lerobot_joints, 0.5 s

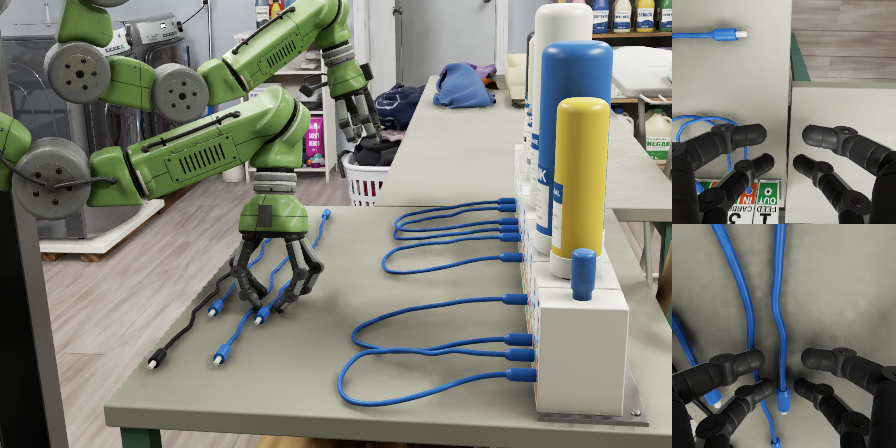R joints -25 -24 65 65 103 149 141, 417 -109 10, -1 -28 -96, 100 -5 0, 26, tips 18 -21 130, 18 21 130, -18 16 146, -18 -16 146. L joints 31 -21 81 61 60 -135 -68, 483 398 134, 30 0 -96, 0 100 0, 26, tips 18 21 131, 18 -21 130, -18 -16 146, -18 16 146. Torso joints 670. Base. Camera 709 -1188 463, -17 94 -29, 98 17 -4
{"right_j1.pos": -25.1, "right_j2.pos": -23.7, "right_j3.pos": 65.2, "right_j4.pos": 64.9, "right_j5.pos": 103.1, "right_j6.pos": 149.2, "right_j7.pos": 141.3, "right_grip.pos": 21, "right_thumb_x.pos": 18.4, "right_thumb_y.pos": -21.5, "right_thumb_z.pos": 130.4, "right_index_x.pos": 18.4, "right_index_y.pos": 21.0, "right_index_z.pos": 130.3, "right_middle_x.pos": -18.4, "right_middle_y.pos": 16.0, "right_middle_z.pos": 146.4, "right_ring_x.pos": -18.4, "right_ring_y.pos": -16.4, "right_ring_z.pos": 146.4, "left_j1.pos": 31.5, "left_j2.pos": -20.8, "left_j3.pos": 81.4, "left_j4.pos": 60.6, "left_j5.pos": 59.5, "left_j6.pos": -134.7, "left_j7.pos": -67.6, "left_grip.pos": 21, "left_thumb_x.pos": 18.4, "left_thumb_y.pos": 21.0, "left_thumb_z.pos": 130.7, "left_index_x.pos": 18.4, "left_index_y.pos": -21.2, "left_index_z.pos": 130.5, "left_middle_x.pos": -18.4, "left_middle_y.pos": -16.1, "left_middle_z.pos": 146.4, "left_ring_x.pos": -18.4, "left_ring_y.pos": 16.5, "left_ring_z.pos": 146.3, "t1.pos": 670.2, "forward.pos": 0.0, "left.pos": 0.0, "turn_left.pos": 0.0}

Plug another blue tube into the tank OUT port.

{"right_j1.pos": -25.0, "right_j2.pos": -23.8, "right_j3.pos": 64.9, "right_j4.pos": 65.2, "right_j5.pos": 103.4, "right_j6.pos": 149.1, "right_j7.pos": 141.4, "right_grip.pos": 21, "right_thumb_x.pos": 18.4, "right_thumb_y.pos": -20.8, "right_thumb_z.pos": 130.6, "right_index_x.pos": 18.4, "right_index_y.pos": 21.4, "right_index_z.pos": 131.1, "right_middle_x.pos": -18.4, "right_middle_y.pos": -6.5, "right_middle_z.pos": 136.1, "right_ring_x.pos": -18.4, "right_ring_y.pos": 6.7, "right_ring_z.pos": 136.2, "left_j1.pos": 31.5, "left_j2.pos": -20.9, "left_j3.pos": 81.4, "left_j4.pos": 60.7, "left_j5.pos": 59.6, "left_j6.pos": -134.8, "left_j7.pos": -67.6, "left_grip.pos": 21, "left_thumb_x.pos": 18.4, "left_thumb_y.pos": 21.2, "left_thumb_z.pos": 131.0, "left_index_x.pos": 18.4, "left_index_y.pos": -20.8, "left_index_z.pos": 130.5, "left_middle_x.pos": -18.4, "left_middle_y.pos": -16.3, "left_middle_z.pos": 146.1, "left_ring_x.pos": -18.4, "left_ring_y.pos": 16.8, "left_ring_z.pos": 146.4, "t1.pos": 670.1, "forward.pos": 0.2, "left.pos": 0.0, "turn_left.pos": 0.0}
